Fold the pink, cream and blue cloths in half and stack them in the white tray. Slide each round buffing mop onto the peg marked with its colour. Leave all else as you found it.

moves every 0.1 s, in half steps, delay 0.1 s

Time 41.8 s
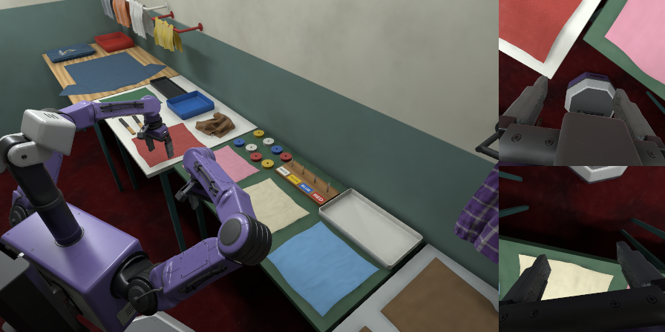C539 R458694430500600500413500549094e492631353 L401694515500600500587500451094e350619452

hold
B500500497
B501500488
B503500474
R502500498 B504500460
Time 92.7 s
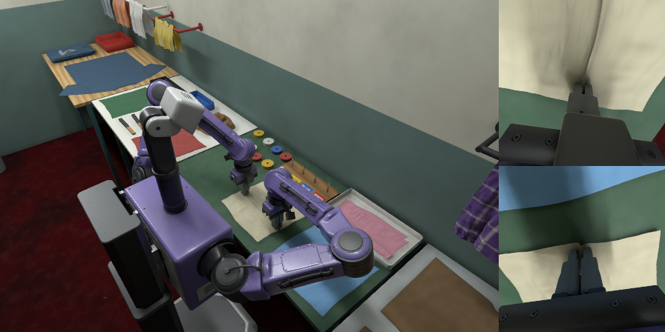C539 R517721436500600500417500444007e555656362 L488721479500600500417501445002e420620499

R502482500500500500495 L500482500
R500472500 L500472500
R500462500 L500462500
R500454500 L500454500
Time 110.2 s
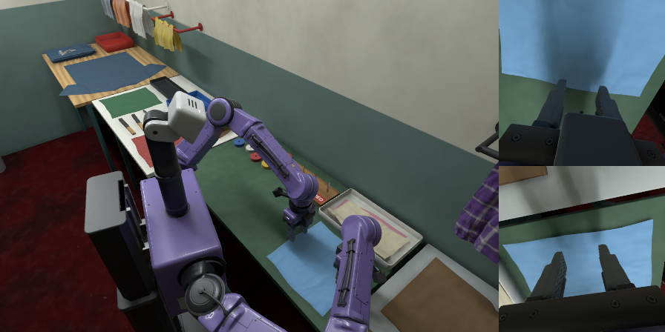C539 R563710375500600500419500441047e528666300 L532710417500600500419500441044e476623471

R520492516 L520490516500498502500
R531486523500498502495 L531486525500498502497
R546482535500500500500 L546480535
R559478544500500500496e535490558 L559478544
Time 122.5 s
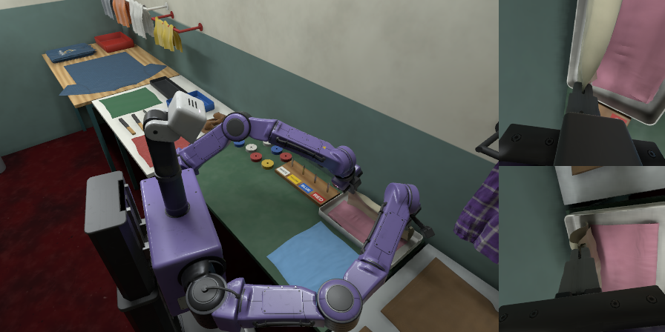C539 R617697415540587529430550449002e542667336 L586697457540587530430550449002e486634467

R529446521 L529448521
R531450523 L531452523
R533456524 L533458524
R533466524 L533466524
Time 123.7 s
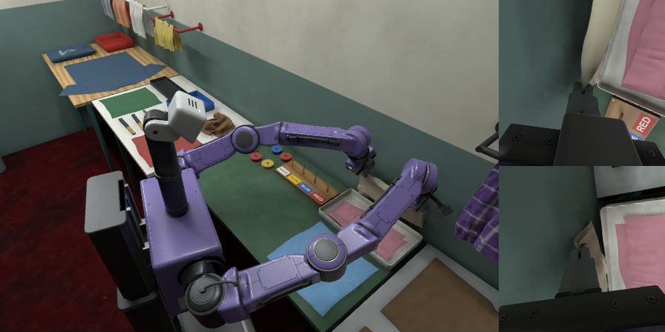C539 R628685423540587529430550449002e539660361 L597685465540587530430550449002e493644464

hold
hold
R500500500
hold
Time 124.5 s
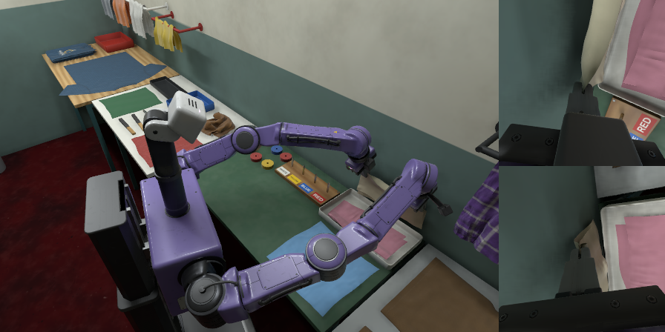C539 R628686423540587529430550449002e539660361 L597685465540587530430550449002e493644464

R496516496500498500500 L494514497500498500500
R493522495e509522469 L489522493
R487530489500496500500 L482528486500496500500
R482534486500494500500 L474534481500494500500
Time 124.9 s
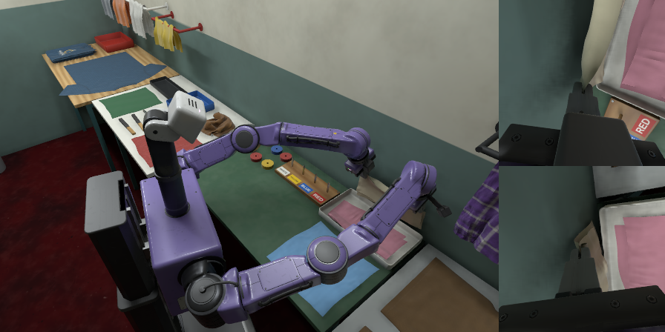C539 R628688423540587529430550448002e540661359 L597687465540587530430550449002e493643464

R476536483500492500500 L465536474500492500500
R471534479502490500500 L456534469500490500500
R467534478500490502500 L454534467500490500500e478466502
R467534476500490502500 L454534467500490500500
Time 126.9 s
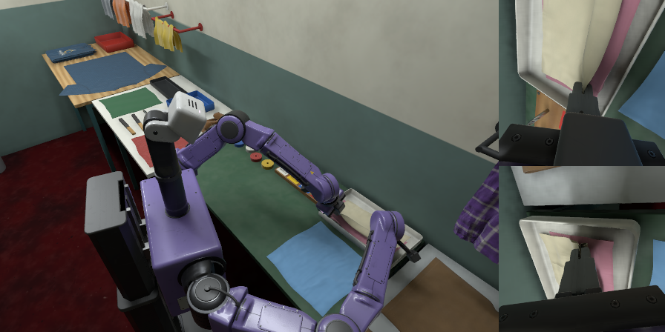C539 R606714407537587533436550442002e539675319 L571714445537587534435550442002e483629460

R496506496
hold
hold
L500500500
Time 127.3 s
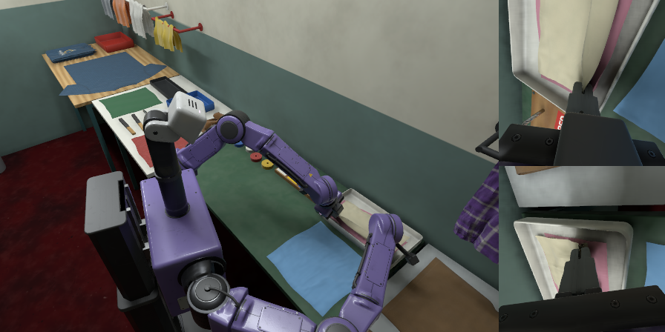C539 R605715406537587533436550442002e538675318 L570715445537587534435550442002e483629459

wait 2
R498496500500500500512
R496494498500500500514
R496488496
R493486495
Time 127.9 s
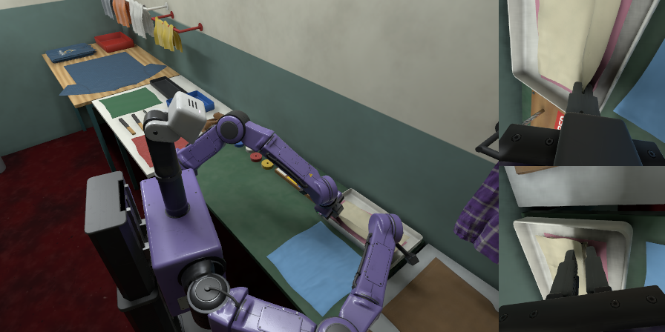C539 R605715406537587533436550442016e538675318 L570715445537587534435550442002e483629459

R495486494
R496490496498500502503
R496490496493500509500
R493490495486500516509
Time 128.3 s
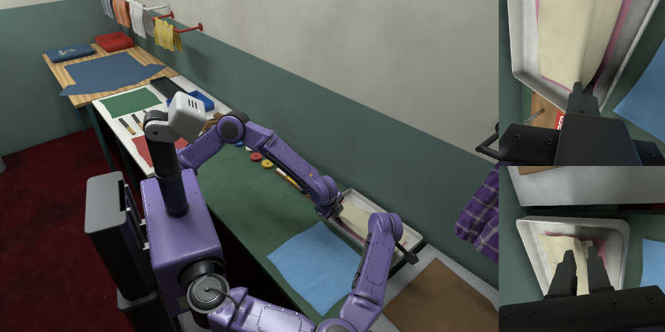C539 R604713405537587533436550442019e538674317 L570715445537587534435550442002e483629459

R490488497479500525500e516480549
R490486499471502531510e520474572
R492486503468502536500e520468590
R493488507466502538500e518466605
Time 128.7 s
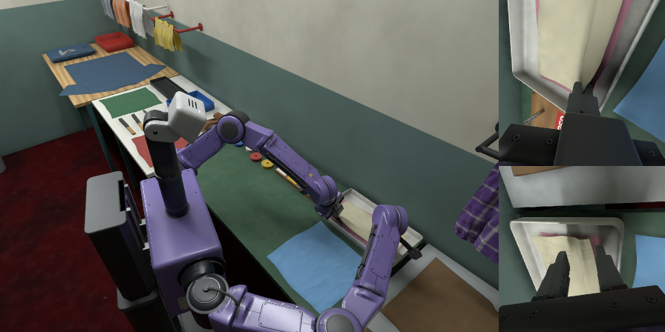C539 R603712405529592527432540439038e540672323 L570715445537587534435550442002e483629459

R495490509466502538500e513472613
R495492511468502534500
R497494508475500527500
R497496506482500518503
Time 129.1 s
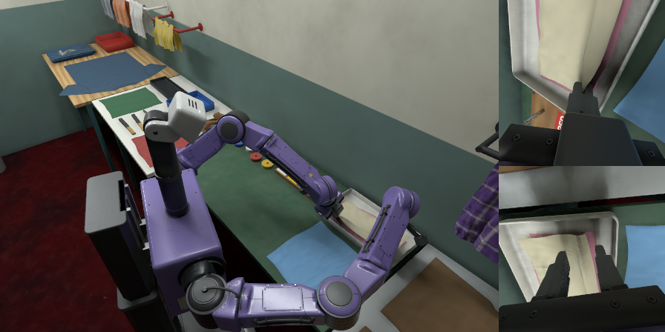C539 R602710406508599508425511434038e543667339 L570715445537587534435550442002e483629459

hold
hold
R500498500498500502500
R500500500
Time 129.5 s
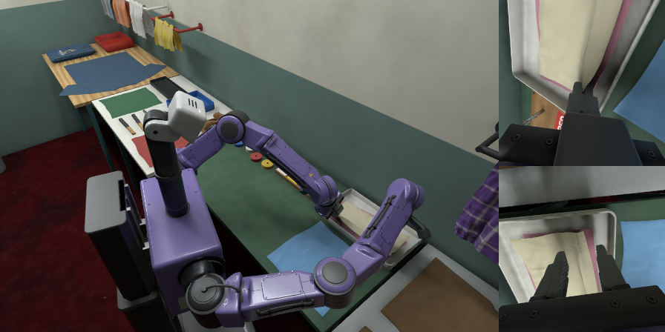C539 R602710407500600500425500434041e542666348 L570715445537587534435550442002e483629459

hold
hold
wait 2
L500496500
L502494502496500502500
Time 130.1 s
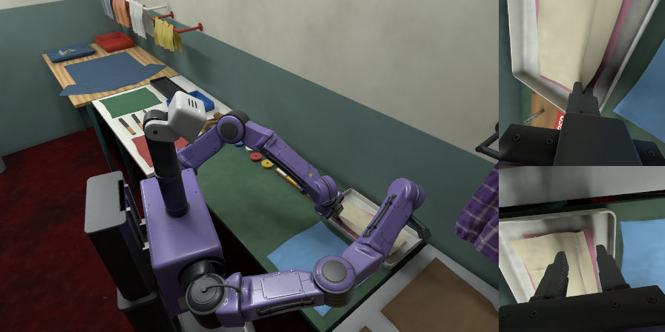C539 R602710407500600500425500434041e542666349 L570715445537587534435550442002e483629459

L502486502493500507500
L504480504489502511500
L507472505486504516500
L507466507484504520500
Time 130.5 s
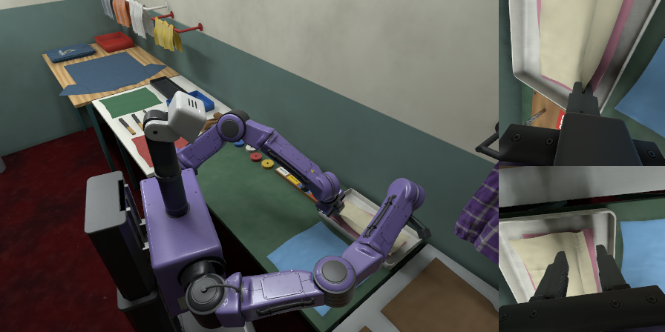C539 R602710407500600500425500434041e542666349 L570713445534589530433545441002e483629461

L509462507482504520500
L509462507480506522500
L509460505480506522500
L507462507480506522500
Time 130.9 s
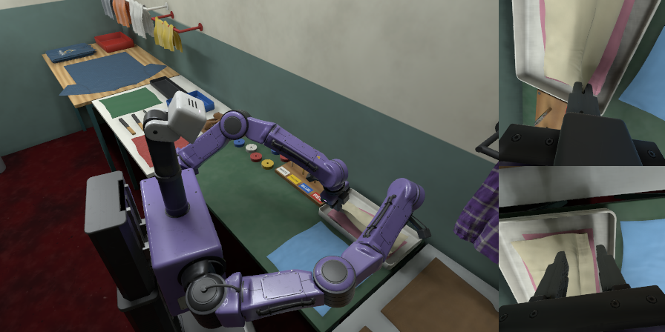C539 R602710407500600500425500434041e542666349 L572708446524595521428532439002e485632467

L507464505482504520500
L507468505484504518500
L505474506487504514500
L504482504491502511500
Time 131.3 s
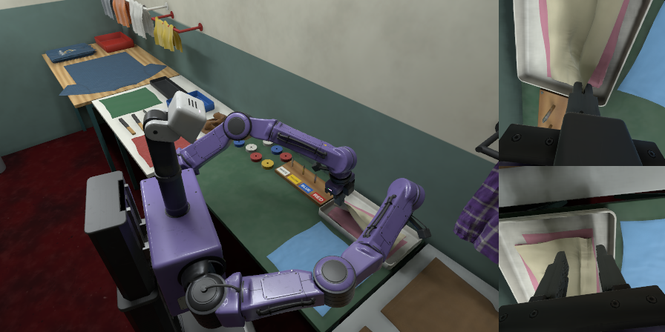C539 R602710407500600500425500434041e542666349 L573703447515598513424520438002e487635470

hold
L500494500
hold
hold
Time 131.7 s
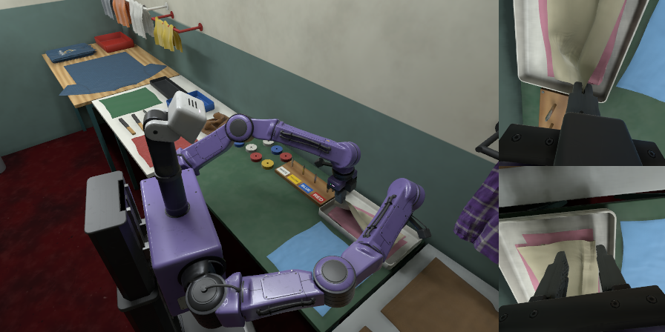C539 R602710407500600500425500434041e542666349 L573701447511599509422514438002e489638470

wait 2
R496502500500502500500
R494506503500504500500
R489514505500508500500
R487522506500510500500
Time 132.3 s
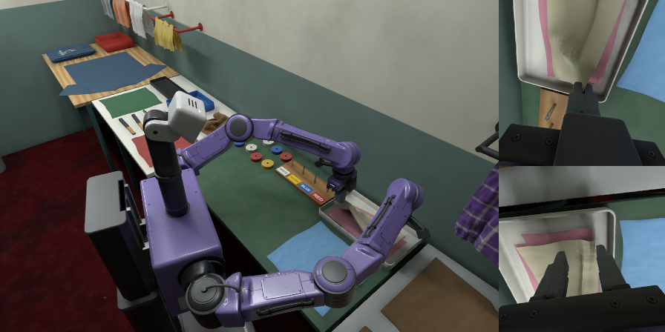C539 R602710407500600500424500435041e542666348 L573700447511599509422514438002e489638470

R485530506500510500500
R489532505500508500500
R490528503500506500500
R496524502
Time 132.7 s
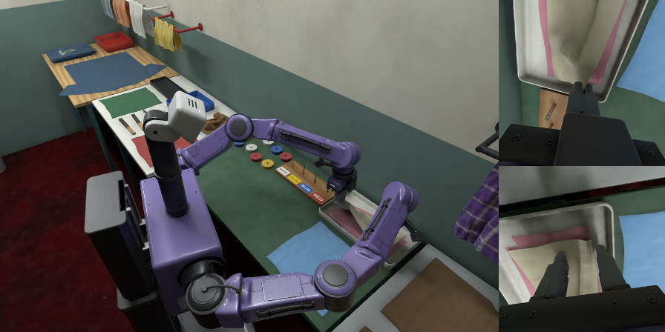C539 R600715408500600500421500438041e543667347 L573700447511599509422514438002e489638470

R498518500
R498512500 L500500500
hold
R500504500
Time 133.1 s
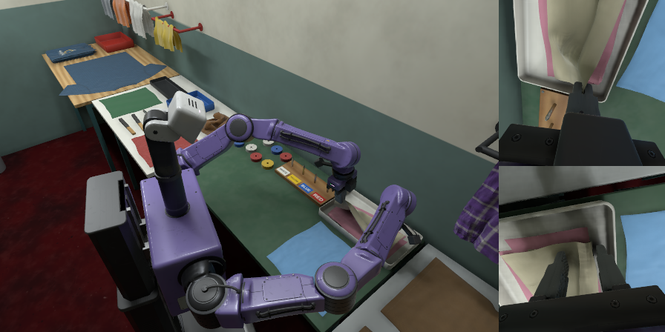C539 R599717408500600500420500439041e543668346 L573700447511599509422514438002e489638470

R500502500
R500500500500500500489
hold
hold
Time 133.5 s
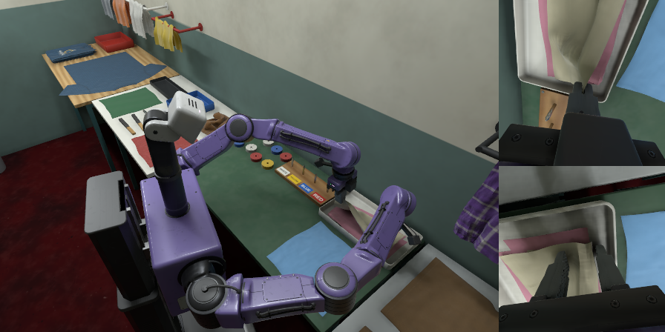C539 R599718408500600500420500439030e543668346 L573701447511599509422514438002e489638470

hold
R500500500500500500490
R502500502500500500490
hold
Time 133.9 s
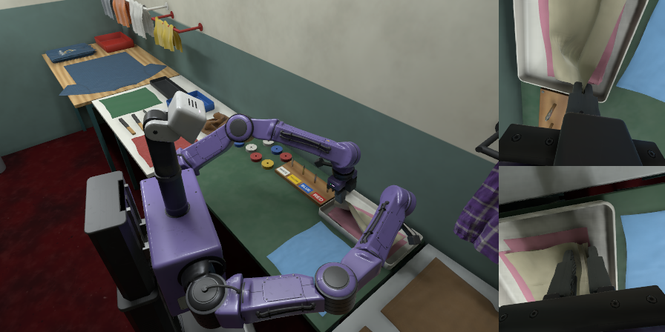C539 R599718408500600500420500439020e543668346 L573701447511599509422514438002e489638470

hold
hold
hold
R500500500500500500493
hold
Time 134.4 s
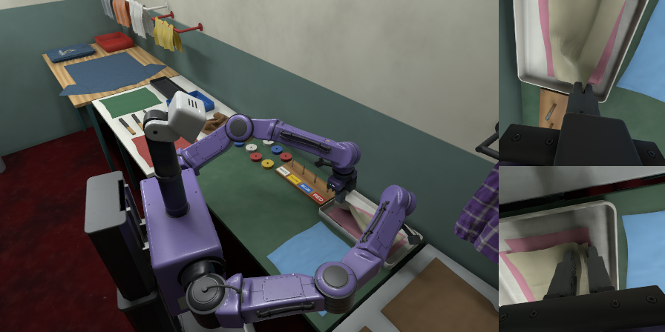C539 R599718408500600500420500439020e543668347 L573701447511599509422514438002e489638470

hold
hold
R500500500500500500494
hold
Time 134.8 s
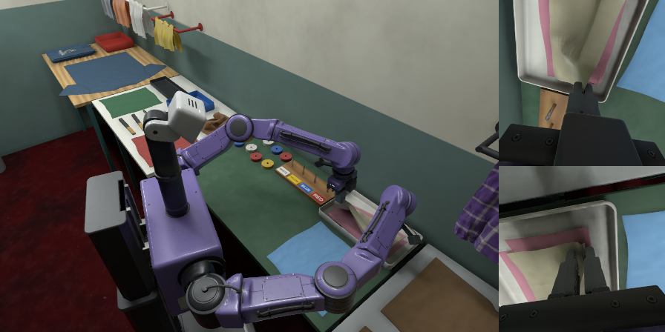C539 R599718408500600500420500440005e543668347 L573701447511599509422514438002e489638470

hold
R500500502
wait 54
R502498500 L500498500
R502492502 L500496500
R504484502 L502492502
R504476504 L502486502498502502500
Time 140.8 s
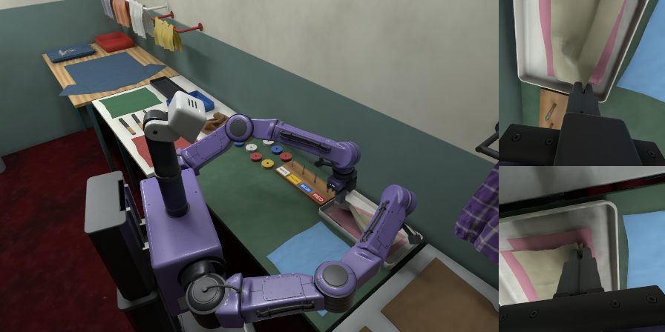C539 R600717408500600500420500440005e543668347 L573700447511599509422514438002e489638470

R507464505500500500495 L502480502
R509454507 L502476502496502504500
R511444505 L502472502497502506500
R513438505e494480533 L502468504495502507500
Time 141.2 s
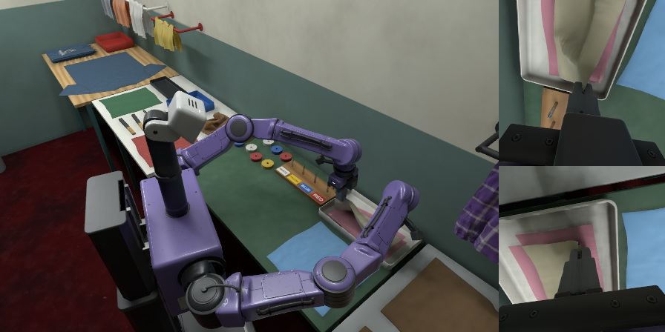C539 R601713409500600500420500440003e542666349 L574698447510599508422512439002e489638470

R512436503500502500500 L502468504495502507500
R512434503 L504466504494502505500
R510434501 L504466502495502507500
R510434499 L504466502
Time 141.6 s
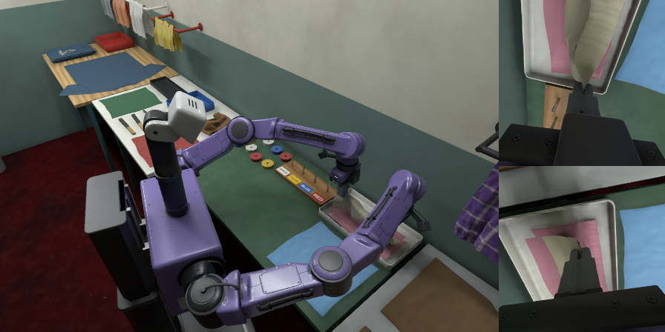C539 R603703409499600500420500440003e541663354 L574693448506600505421508439002e490639469

R510432497 L502466502497502506500
R509434495 L502466502497502506500
R507436493 L502466502497502506500
R507440493 L502470504494502505500
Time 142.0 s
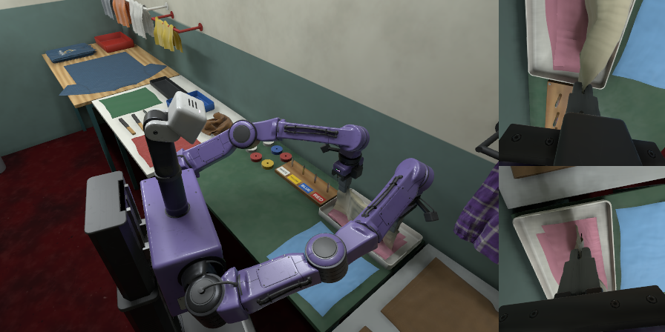C539 R604693409499600500420500440003e539658361 L575688448503600503420504440002e492642466

R507448493500502498500 L502474502496502504500
R503458492e464484587 L502478502
R499472494e476488553 L502484502498500502500
R497482494e492492517 L500490500498500502500
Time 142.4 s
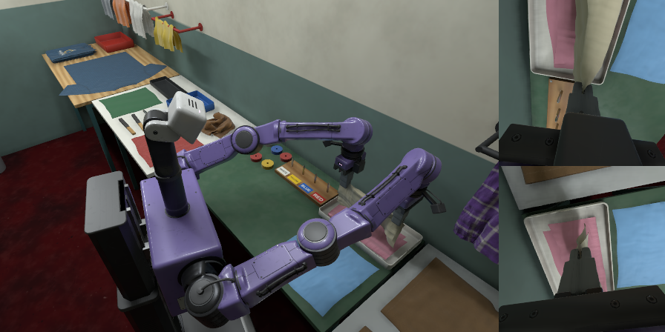C539 R605685408500600500419500441003e535655370 L575684449501600501419501441002e494645462

R497492494e507494487 L500494500
Re508496483
R498498498
hold
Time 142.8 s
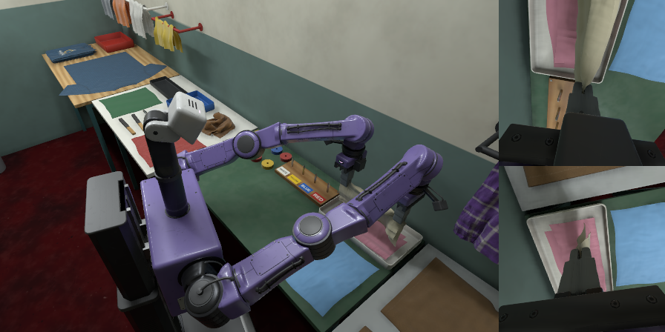C539 R605683407500600500419500441003e534654372 L575682448500600500419500441002e495648460

hold
hold
hold
hold
R500500500
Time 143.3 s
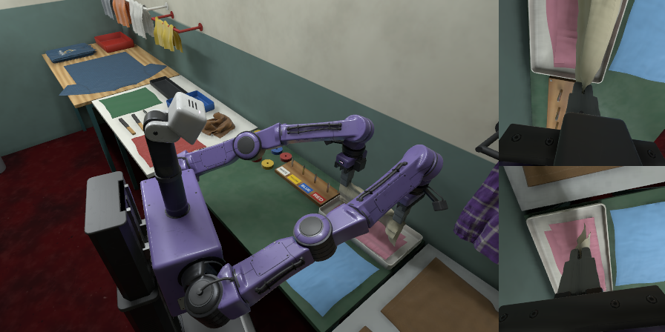C539 R605682407500600500419500441003e534653371 L575682449500600500419500441002e495648460

Re492502521
L498500500
R496498502e504496496 L494498501
R491496505e513490458 L486498504
R477494507 L475494507
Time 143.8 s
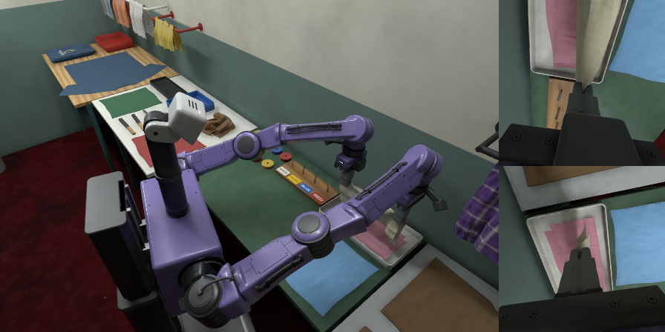C539 R605682407500600500419500441003e533654373 L575682448500600500419500441002e495648460

R463496508 L461494509
R445496514 L445492514
R430494522 L430492524
R415494532500500502500 L416494536
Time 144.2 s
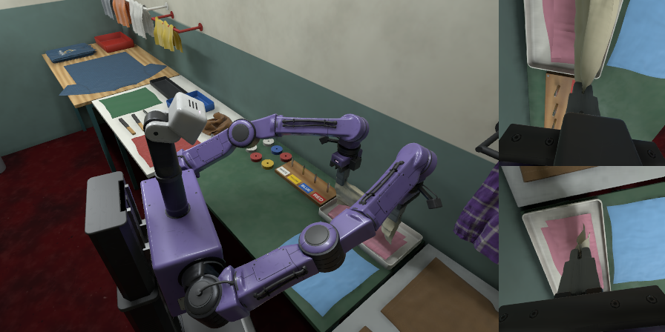C539 R601682409501600500419500441003e536651360 L571682450500600500419500441002e490639468

R406494543 L406494545
R400498556 L400498556
R399500566e493482491 L399500564
R400504574e493486507 L400504574
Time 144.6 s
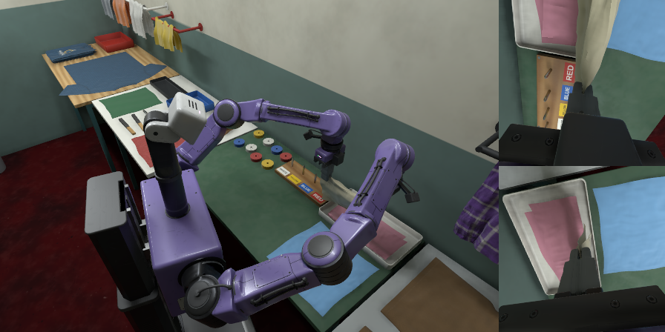C539 R588681414500600500419500441003e536647352 L558681456501600500419501441002e477628481

R404506579e492490521 L402508580
R409508585e490490533 L407510583
R413512586 L411512585e415500580
R419514586 L419514586
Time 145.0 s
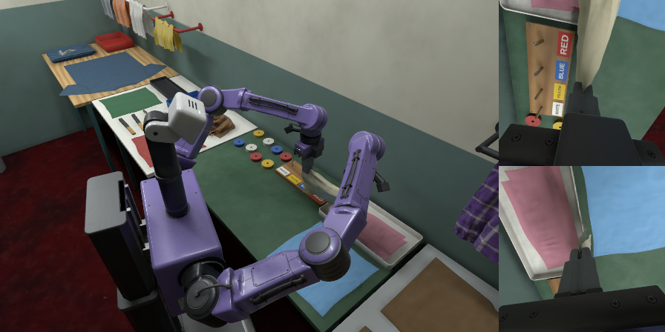C539 R573682426500600500419500441003e535645354 L543681467501600500419501441002e463623494

R427516581 L427516581
R436518576 L436520576
R443518567 L443520569
R450520560 L451520562
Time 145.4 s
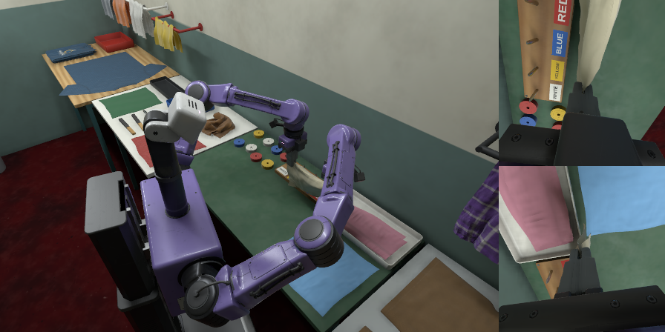C539 R562684439500600499419500441003e533644361 L531684480500600500419500441002e451624504

R458520553 L458520555
R465520546e494512535 L465520546
R472520539 L470520540e469522530
R477518531 L477518531
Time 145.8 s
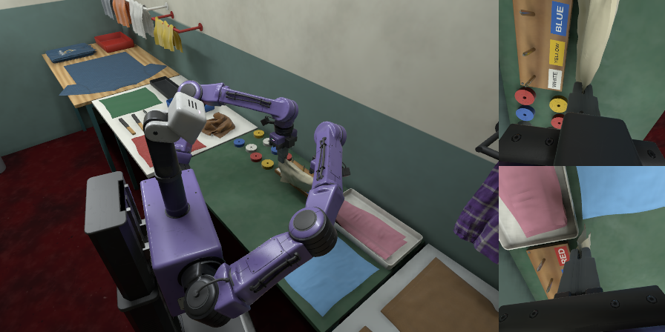C539 R555687447500600500419500441003e531644368 L524687488500600500419500441002e443627510

R482516522 L483516524
R488512515 L488512515
R491508509 L491508509
R492508503 L492506501
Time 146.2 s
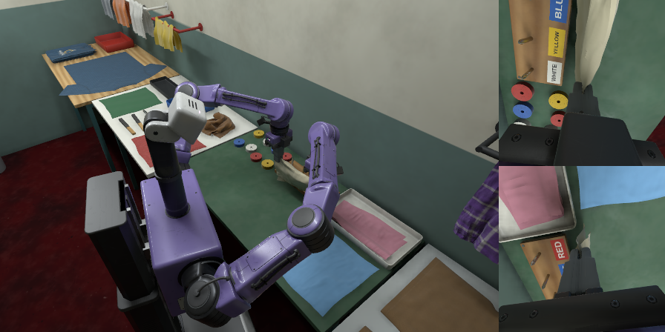C539 R551690452500600500419500441003e530646371 L521689493500600500419500441002e440630514

R490508497 L489508495
R485510488 L485510488
R476512481 L476512483
R467514474 L467514476
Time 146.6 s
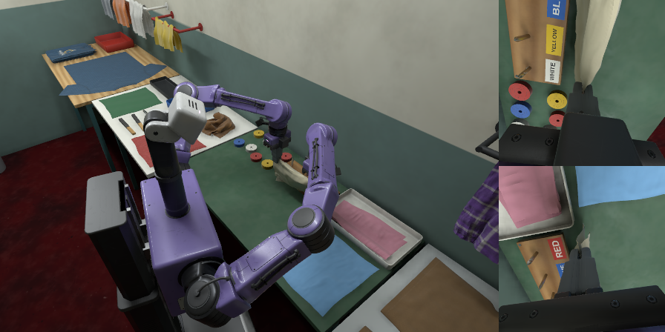C539 R550691452500600500419500441003e531646371 L520690493500600500419500441002e439630514

R460516470 L458516471
R456518467 L454518467e471510513
R454518465 L452520465e474520519
R452520465 L454522465e477530527
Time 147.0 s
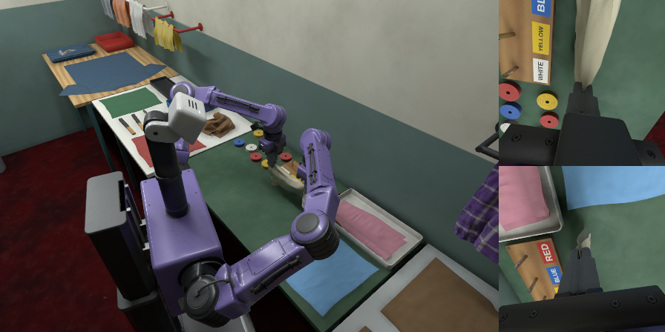C539 R545693448500600500419500441003e532644365 L514693489500600500419500441002e435631515

R454522465 L454524465e481538528
R454526467 L454526467e483538528
R456528467 L456528469e482532522
R458532469 L458532471e484526518
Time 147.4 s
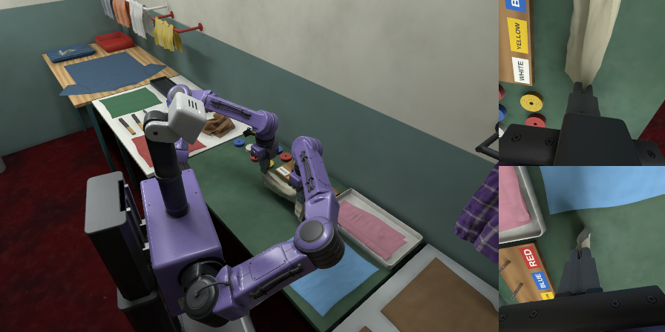C539 R538697442500600500419500441003e533643358 L507697483500600500419500441002e432636519

R460536470 L460536470e488530519
R463540472 L463540472e492534521
R467544476 L467544476e496532519
R469548479 L471548479
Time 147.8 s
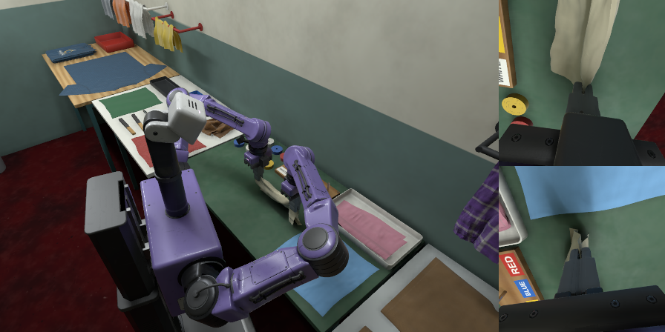C539 R532701438500600500419500441003e535644354 L502701479500600500419500441002e430640522

R476550483e513522488 L476550481
R480548486 L480548484
R485544488 L485542490
R489536493 L489536493
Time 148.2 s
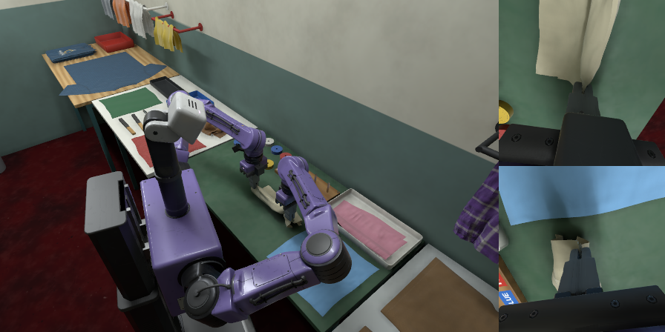C539 R527709435500600500419500441003e536646352 L497709476500600500419500441002e430644524

R491528495 L491528495
R496520496 L496520496
R498514498 L498514498
hold
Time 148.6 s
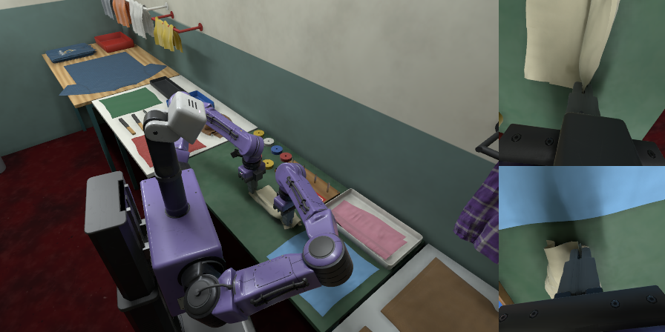C539 R526714434500600500419500441003e537648352 L496714475500600500419500441002e430645525

hold
hold
hold
R500496498
R498492498
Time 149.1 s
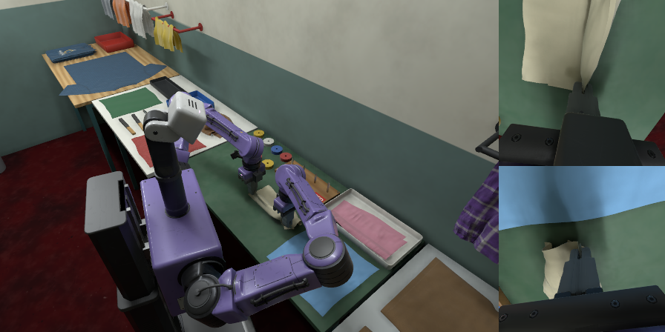C539 R526715434500600500419500441003e537649352 L496715475500600500419500441002e430645525

R496486498500502500500
R494480499
R492472499500504500500
R488464499500506500500
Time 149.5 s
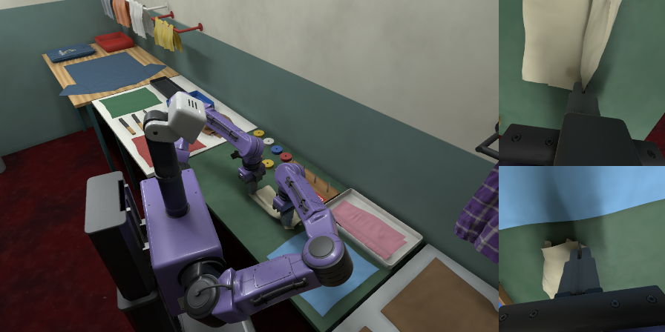C539 R525713434500600500419500441003e537648351 L496715475500600500419500441002e430645525

R483458496500506500500e489478495
R479454494500508500500e487476493
R473456491500508500500e487476491
R468460487500508500500
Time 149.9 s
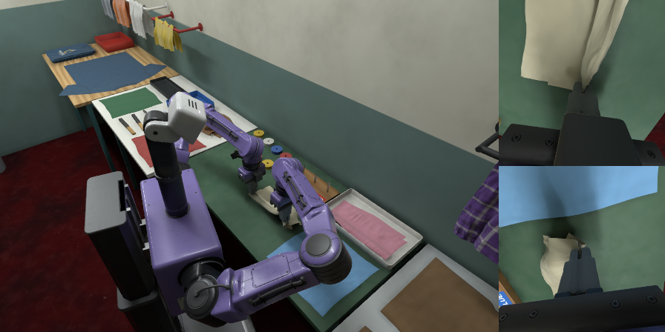C539 R523707433500600500417500444003e535644351 L496715475500600500419500441002e430645525

R462476482500508500500
R460494480
R465516480500508502500
R474534481
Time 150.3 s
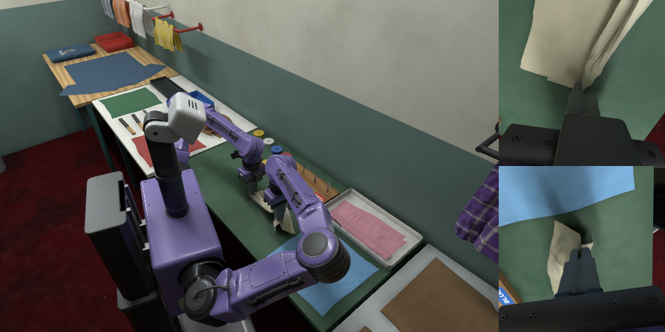C539 R517704431500600500415500447003e533640349 L496715475500600500419500441002e430646525

R482542484500508502500
R488546487500506500500e510516497
R493540491500506500500e510518501
R497534492500504500500
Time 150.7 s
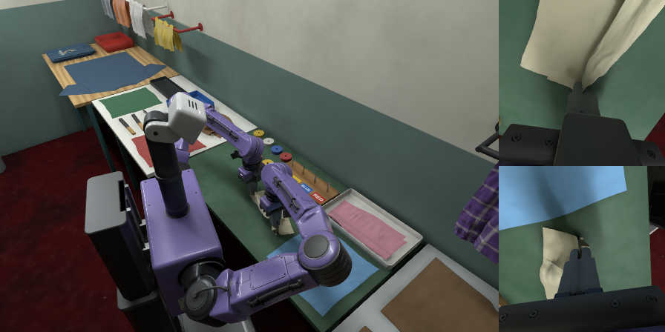C539 R514710428500600500413500451003e534641348 L496715475500600500419500441002e430646525

R500524496500504500500
R500518498
hold
hold
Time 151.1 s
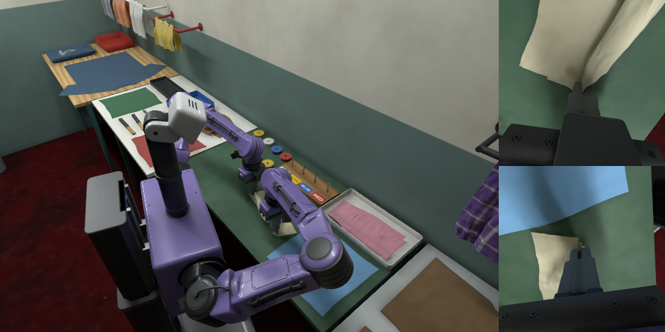C539 R514714428500600500412500452003e535643348 L496715475500600500419500441002e430645525

hold
hold
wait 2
R498498498500500500513 L498498498500500500514
R496494496500500500515 L496494496500500500516
